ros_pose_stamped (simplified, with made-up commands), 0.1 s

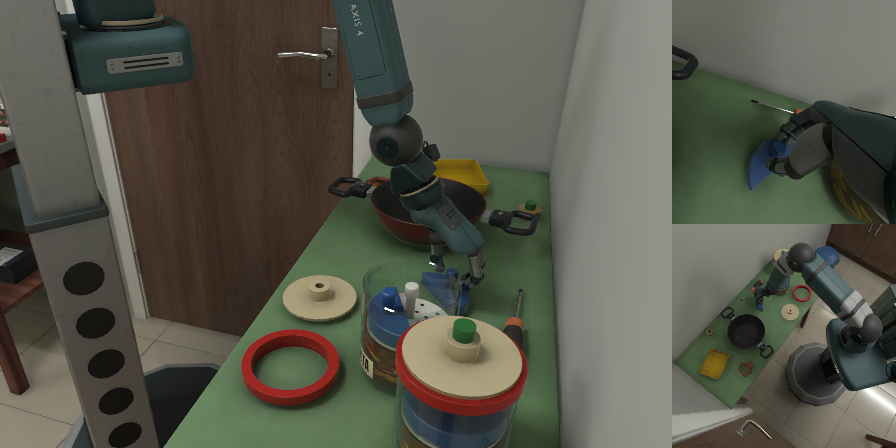R 397 -452 50, 15 19 -97, 27 -95 -15, 27, tips 15 25 124, 23 68 125, 6 68 125. Base. Camera -137 -974 531, 46 75 -48, 85 -52 0
pose: {position: {x: 0.3972, y: -0.4518, z: 0.0503}, orientation: {x: -0.984, y: -0.132, z: -0.086, w: 0.086}}
gripper: {position: 0.0274}
thumb: {thumb_x: 0.0153, thumb_y: 0.0254, thumb_z: 0.1243}
index: {index_x: 0.0235, index_y: 0.0679, index_z: 0.1253}
middle: {middle_x: 0.0061, middle_y: 0.0678, middle_z: 0.1255}
base: {forward: 0.0000, left: 0.0000, turn_left: 0.000}

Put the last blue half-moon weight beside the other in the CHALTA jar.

pose: {position: {x: 0.3971, y: -0.4506, z: 0.0494}, orientation: {x: -0.984, y: -0.096, z: -0.139, w: 0.047}}
gripper: {position: 0.0271}
thumb: {thumb_x: 0.0156, thumb_y: 0.0261, thumb_z: 0.1247}
index: {index_x: 0.0235, index_y: 0.0678, index_z: 0.1253}
